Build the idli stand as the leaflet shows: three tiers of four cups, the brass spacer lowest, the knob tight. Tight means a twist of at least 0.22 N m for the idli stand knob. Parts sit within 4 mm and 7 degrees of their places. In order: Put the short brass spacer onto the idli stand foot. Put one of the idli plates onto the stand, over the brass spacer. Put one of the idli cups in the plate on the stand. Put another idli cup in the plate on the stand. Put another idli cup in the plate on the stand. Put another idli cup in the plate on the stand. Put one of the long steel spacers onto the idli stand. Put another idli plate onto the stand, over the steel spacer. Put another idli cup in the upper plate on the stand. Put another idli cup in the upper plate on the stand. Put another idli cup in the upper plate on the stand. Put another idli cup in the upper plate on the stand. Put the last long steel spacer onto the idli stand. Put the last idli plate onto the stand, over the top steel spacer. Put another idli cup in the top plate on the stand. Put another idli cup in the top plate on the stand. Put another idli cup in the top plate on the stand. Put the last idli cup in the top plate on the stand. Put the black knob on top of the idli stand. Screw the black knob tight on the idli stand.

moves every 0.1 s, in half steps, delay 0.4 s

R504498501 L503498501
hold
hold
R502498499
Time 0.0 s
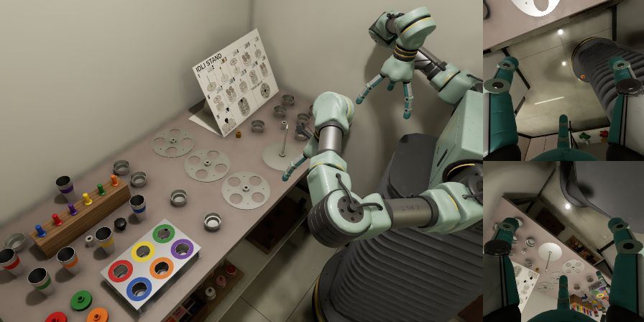C546 R623659471500600500454500411142t500418647i571541647m429541647e634631533 L565686415500600500546500589142t500582647i571459647m429459647e559639346

hold
R502498499
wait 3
Rt500501500i499500500m501500500 L504496499t500499500i499501500m501501500
R504496501t500509500i492496500m508496500 L504494499t500491500i492505500m508505500
R504492501t500512500i490494500m510494500 L504492499t500488500i490506500m510506500
Rt500511500i491494500m509494500e510490505 Lt500489500i490506500m510506500
Rt500508499i491495499m509495499 L503494501t500492500i491505500m509505500
Rt500506500i491495500m509495500 Lt500494500i490505500m510505500
Rt500505500i491495500m509495500 Lt500495500i490505500m510505500
R502498499t500506500i490494500m510494500 Lt500495500i490505500m510505500
Rt500507500i490494500m510494500 Lt500493500i490506500m510506500
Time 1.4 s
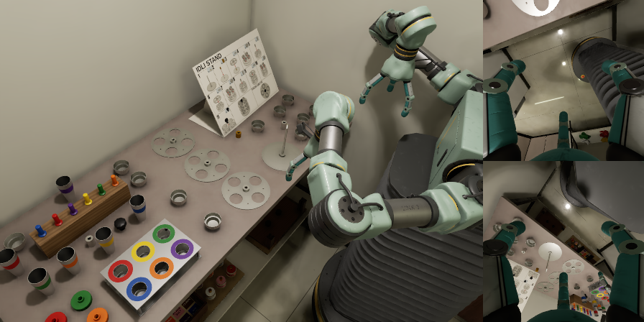C546 R623658472500600500454500411123t500430647i560535647m440535647e635630533 L565686415500600500546500589123t500570647i560465647m440465647e559638346

Rt500508500i490494500m510494500 Lt500492500i490506500m510506500
R504498499t500508500i491495500m509495500 L504496499t500492499i490506499m510506499
R506496498t500508500i496498500m504498500 L506494500t500492500i490506495m510506495
Rt500508500i497498500m503498500 Lt500492500i490506491m510506491
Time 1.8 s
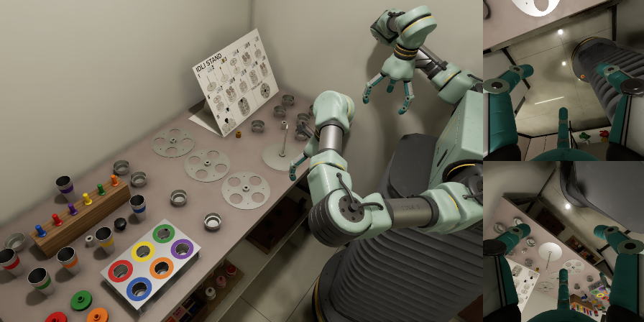C546 R623658472500600500454500411101t500438647i549529647m451529647e635630533 L565686415500600500546500589102t500563647i549471647m451471647e559638346

Rt500508500 Lt500491500i489507487m511507487
Rt500499500i495497499m505497499 Lt500489496i490506490m510506490
Rt500505499i489493498m512493498 Lt500488492i491506494m509506494
Rt500502500i498499500m502499500 Lt500488489i491505498m509505498
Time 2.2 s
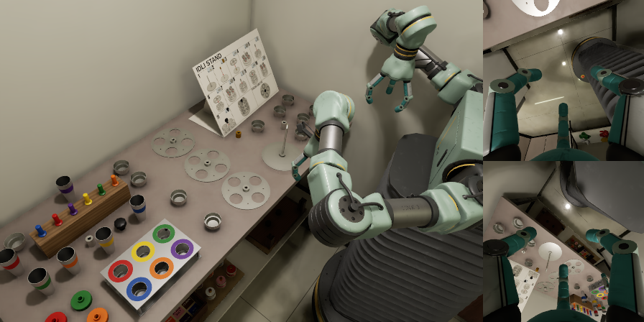C546 R624658471500600500454500411080t500449647i540524647m460523647e635630533 L565685415500600500546500589072t500552647i535480643m465480643e559638346

Rt500511499i492496499m508496499 Lt500488489i489506499m511506499
Rt500501500i506504501m494504501 Lt500490493i489506500m511506500
Lt500492497i495503500m505503500
Lt500494499i496503500m504503500 B501502498
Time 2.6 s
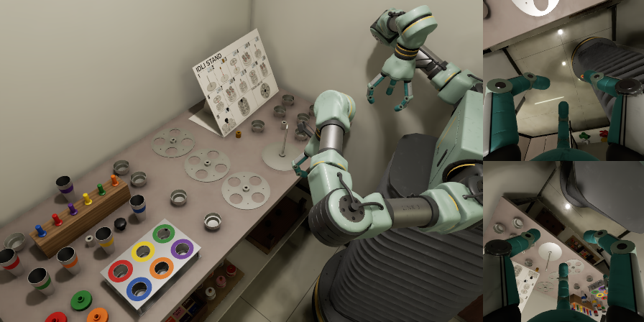C546 R624658471500600500454500411067t500452646i534519646m466519646e635630533 L565685415500600500546500589048t500539641i525486633m475486633e559638346

Lt500495500i497502500m503501500 B505507492
R502498499 Lt500495500 B512515483
Rm499500500 Lt500493500 B519524473
Lt500494500 B526533465
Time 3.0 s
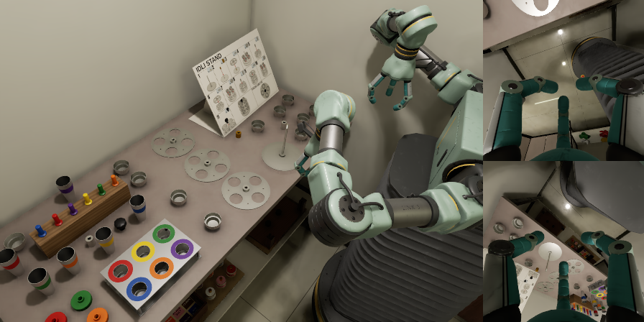C546 R624658471500600500454500411070t500456646i537522647m463522647e635630533 L565685415500600500546500589025t500527633i515492633m485492633e558638346

L492502494t500494500 B531540457
Lt500495500 B536545451
Lt500498499i497502498m503502498 B539548446
Lt500498500i500499500m500501500 B542551443
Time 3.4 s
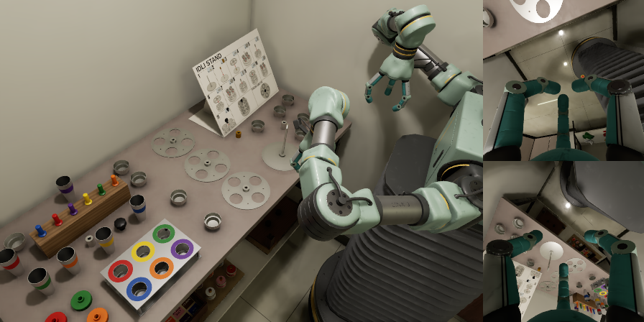C546 R620658471500600500449500414074t500455646i539523647m462522647e633630531 L558685418500600500551500586016t500520633i512493633m488492633e543638350

Li501499500 B543552441
B543552441
Lm499499500 B542550443
B539548446
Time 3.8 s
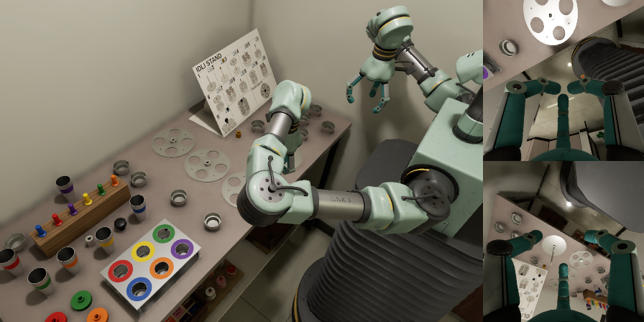C546 R604658469500600500437500423074t500455646i539523647m461522647e627630527 L535685426500600500563500578011t500515632i511494632m489493632e510638363

B535544451
B530538457
B525531465
B519524474
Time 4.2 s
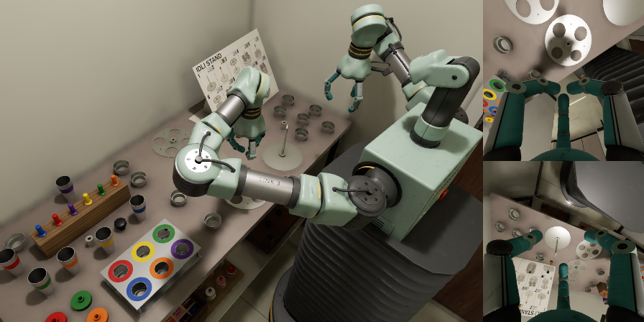C546 R587658471500600500424500435074t500455646i539523647m461522647e621630523 L512685440500600500576500565012t500514633i512493633m488493633e477638382

B512516483
hold
hold
hold
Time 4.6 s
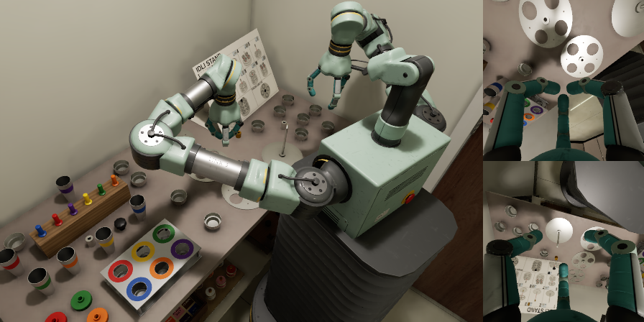C546 R576658474500600500417500444074t500455646i539523647m461522647e617630522 L498685452500600500583500556012t500514633i512493633m488493632e458638397

hold
hold
hold
hold
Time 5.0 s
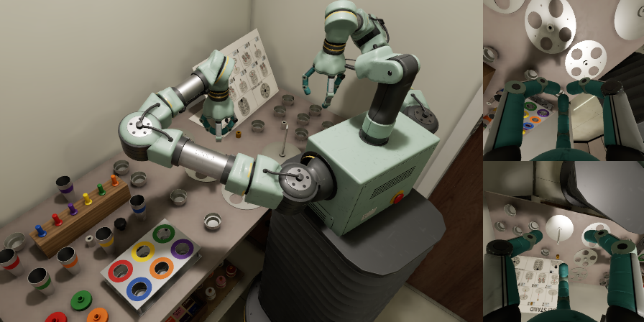C546 R575658474500600500416500446074t500455646i539523647m461522647e616630522 L497685454500600500584500554012t500514633i512493633m488493632e456638399

hold
hold
R506498498
Re515488499
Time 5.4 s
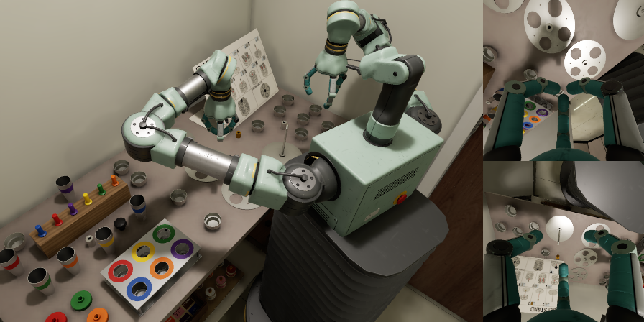C546 R575658474500600500416500446074t500455646i539523647m461522647e616630522 L496685455500600500584500554012t500514633i512493633m488493632e456638398

Re528474496
Re540458492
Re545452488
Re546448486
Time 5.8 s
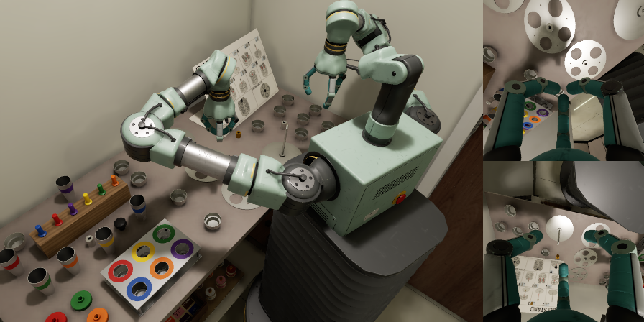C546 R575658474500600500416500446074t500455646i539523647m461522647e616629522 L497685454500600500584500554012t500514633i512493633m488493632e456638398

Re540454486
hold
L502498499
hold
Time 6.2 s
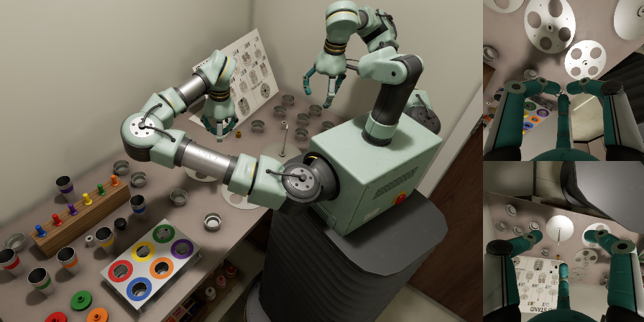C546 R575658474500600500416501446074t500455646i539523647m461522647e622622520 L496685455500600500584500554012t500514633i512493633m488493632e456638398

hold
hold
hold
Li496503501m504503501
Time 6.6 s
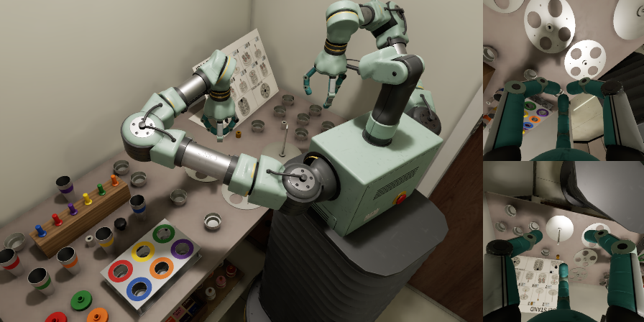C546 R575658474500600500416500446074t500455646i539523647m461522647e625618519 L496685455500600500584500554012t500514633i512493633m488493632e456638398

Li500500503m500500503
Lm499500503
Li503498504m497498504
Li503498503m497498503
Li503498503m497498503
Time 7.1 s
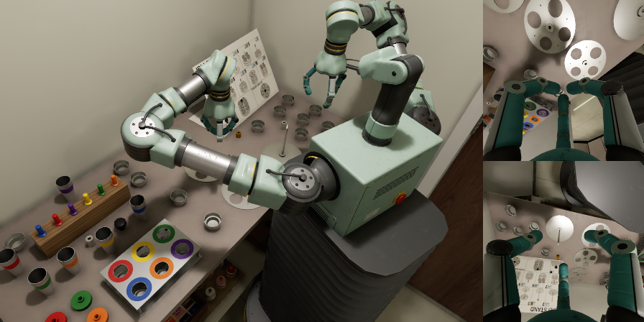C546 R575658474500600500416500446074t500455646i539523647m461522647e625618519 L496685455500600500584500554010t500514633i511494633m489494633e456638398

Li503498503m497498503
hold
Li502499503m497499503
Li503499503m497499503
Li503499503
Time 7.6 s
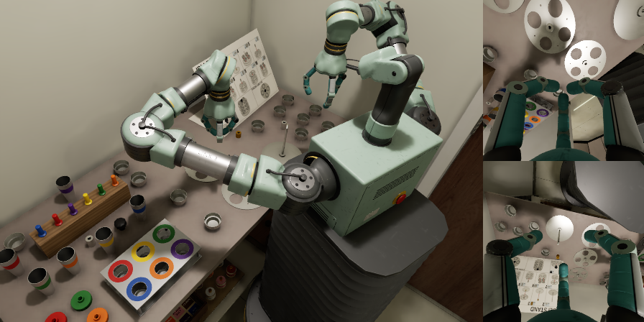C546 R575658474500600500416500446074t500455646i539523647m461522647e625618519 L496685455500600500584500554019t500514633i516490641m484491640e456638398

Li503498503m498498503
Li503498503m498498503
Lm497498503
R500502506 L505504507498506505500i503498503m497498503
R500508523 L511514524493518511500m497499502
R498518547 L518530549491530516500m498499501
R497528573 L525546576490536520500
R494538596 L531562597492538524500
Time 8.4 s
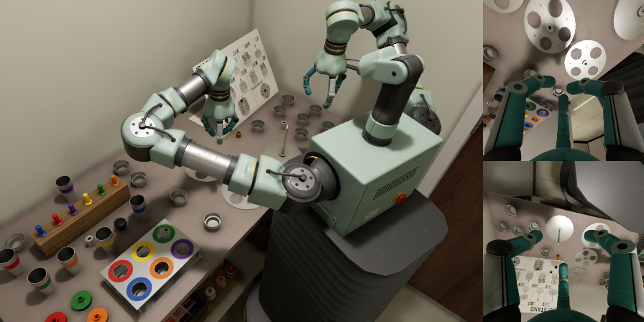C546 R575658474500600500416500446074t500455646i539523647m461522647e625618519 L496685455500600500584500554025t500514633i521488645m480488645e456638399

R492544613 L533572611492538524500
R489546623 L536578617492538526500
R486546628 L534580619494540525500
R485546629 L534582619497540527500
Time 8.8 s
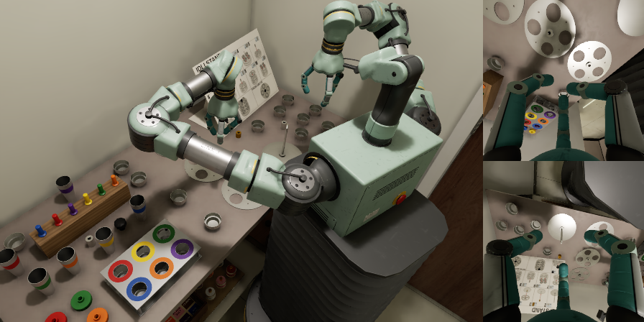C546 R574661482500600500416500446074t500455646i539523647m461522647e631622521 L498691463491600496591510541028t500514633i523487647m477487646e461637413

R485544629 L534584618499540526500
R483542629 L534584618501540525500
R481540630 L536582619501540525500
R481538630 L537578616503540526500
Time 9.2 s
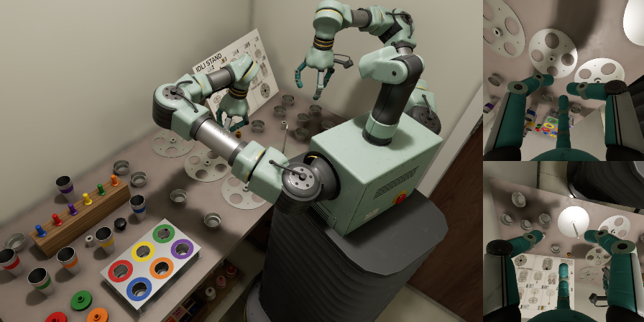C546 R572669502500600499416500446074t500455646i539523647m461522647e637627523 L503703482477597494595524520029t500514633i523487647m477487646e473639434

R481538630 L539570609503540526500e600558579
R480538628 L534560590505540526500e586554561
R480540628 L527550565507540525500e564542541
R481538624 L518536538507532521500
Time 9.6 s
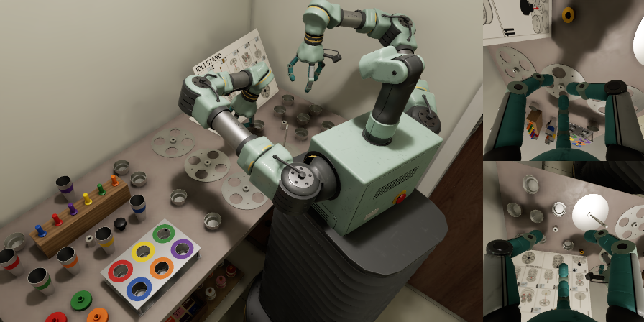C546 R569676523500600499416500446074t500455646i539523647m461522647e637630524 L508717501463593500593537499029t500514633i523487647m477487646e489645450

R480534617 L511520517505522513500
R483530602
R487524581
R490516555
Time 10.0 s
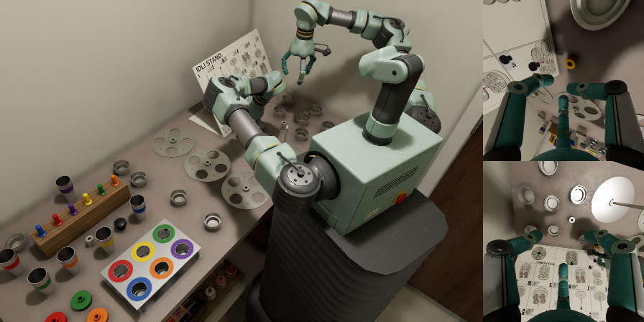C546 R566683544500600499416500446074t500455646i539523647m461522647e631633525 L513727516451586511584551480029t500514633i523487647m477487646e500651458

R496508529
hold
hold
hold
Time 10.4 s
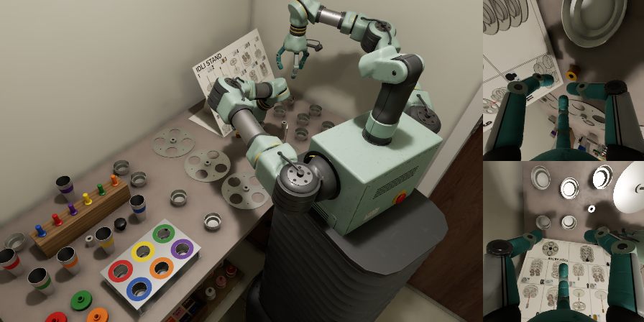C546 R563688561500600499416500446074t500455646i539523647m461522647e623636525 L514729518448584515580554475029t500514633i523487647m477487646e502652459

hold
hold
hold
R498498494 L497498497
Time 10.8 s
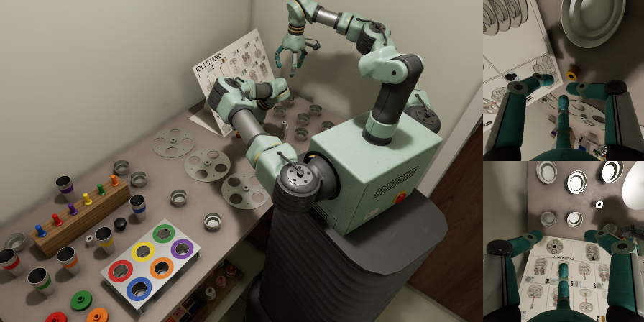C546 R563689564500600500416500446074t500455646i539523647m461522647e622636524 L514729518448584516580554475029t500514633i523487647m477487646e502652459

R495496493 L494498496
hold
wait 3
L504520494502500499500
L506540494
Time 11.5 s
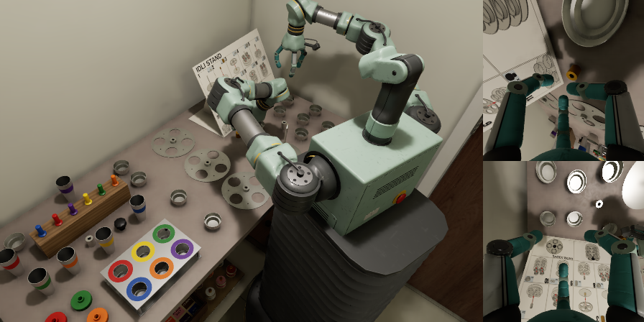C546 R562689563500600500416500446074t500455646i539523647m461522647e621636524 L513729518448584515580554475029t500514633i523487647m477487646e501652459

L506554494
L503550497
L499538498
L495524498
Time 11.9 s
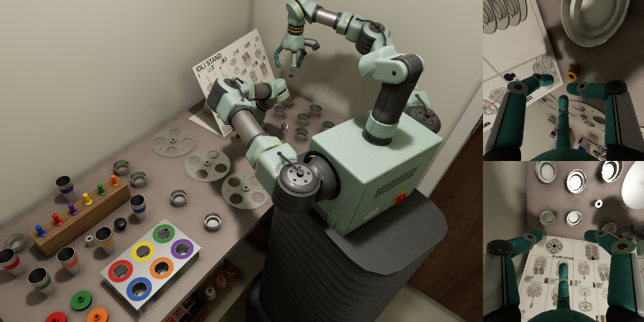C546 R562689563500600500416500446074t500455646i539523647m461522647e621636524 L513731517448584516580554475029t500514633i523487647m477487646e501654459

hold
hold
hold
L499498498
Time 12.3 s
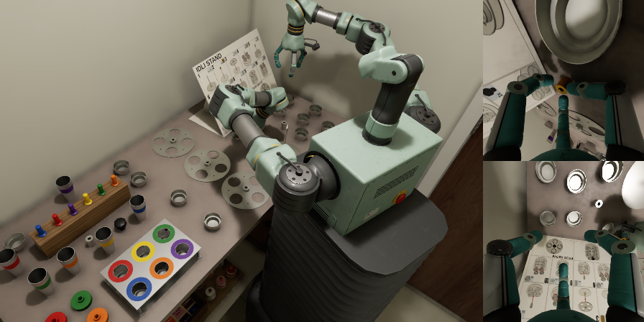C546 R562689564500600500416500446074t500455646i539523647m461522647e621636524 L514739517448584516580554475029t500514633i523487647m477487646e502659459

hold
L499498498
hold
Li496503501m504503501
hold
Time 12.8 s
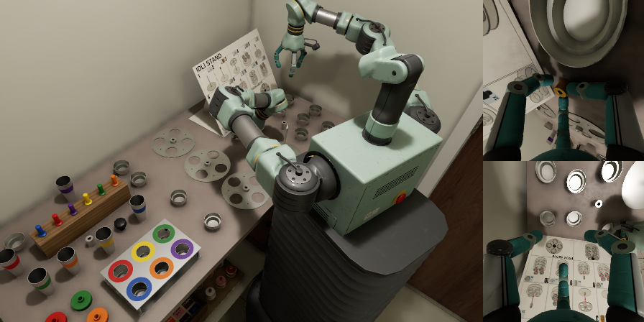C546 R562689563500600500416500446074t500455646i539523647m461522647e621636524 L513739517448584516580554476029t500514633i523487647m477487646e502659459

Li496503501m504502501
Li494503500m505502501
Li494503499m505503500
Li493503499m506503500
Lm505503499
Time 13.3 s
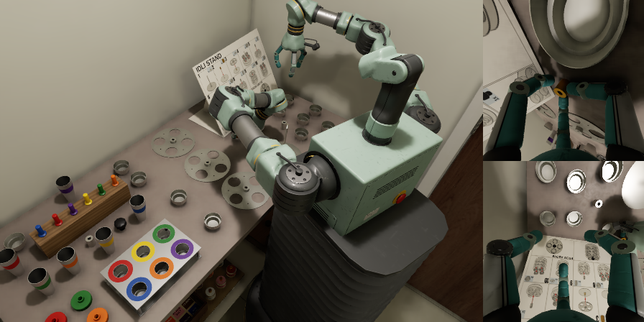C546 R562689563500600500416500446074t500455646i539523647m461522647e621636524 L513739518448584516580554475023t500514633i520489648m480489647e502659459

Li495503499m505503499
Li493504497m507504497
Li491505496m509505496
Li490505495m510505495
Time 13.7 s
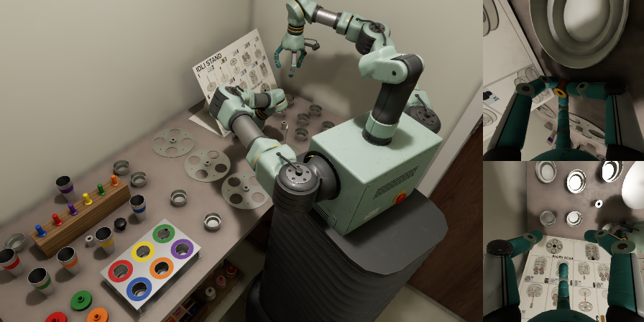C546 R562689563500600500416500446074t500455646i539523647m461522647e621636524 L513739518448584516580554475016t500514633i514492648m485491648e502659459

Lm511504495
Li490503495m511503495
Li489503495m511502495
L499496496
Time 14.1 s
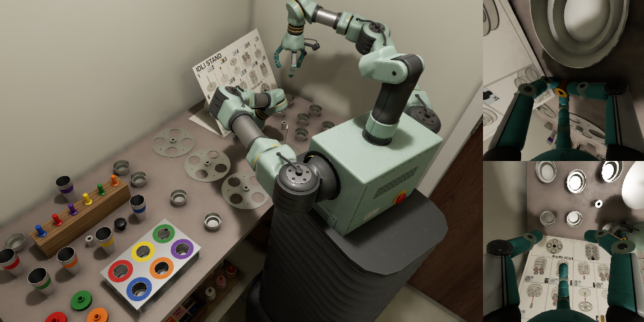C546 R562689563500600500416500446074t500455646i539523647m461522647e621636524 L513739518448584516580554476014t500515633i514493648m486493648e502659459

L501482496
L502464495
L511436494502504499500
L522412490502508499500
L539394484500512500500e501430496
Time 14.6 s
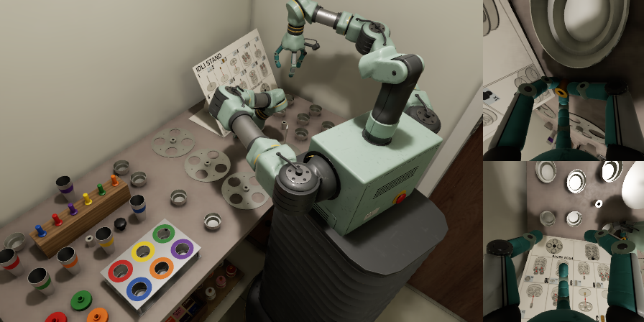C546 R562689564500600500416500446074t500455646i539523647m461522647e621636524 L513739517448584516580554475014t500515633i513493647m487493647e502659459

L557384475500512500500
L574384469500512500500
L583386464500512500500
L589392458500514500500
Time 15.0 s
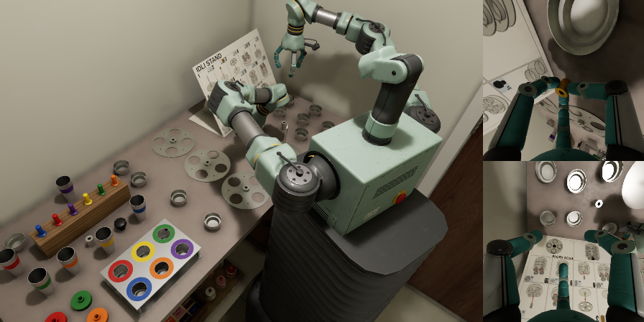C546 R562689564500600500416500446074t500455646i539523647m461522647e621636524 L515730517449584518580554474014t500515633i513493647m487493647e501650459

L593398452498514501500
L595408440498512501500e544434499
L596420430500512500500e544444499
L587442418500512500500e533458499
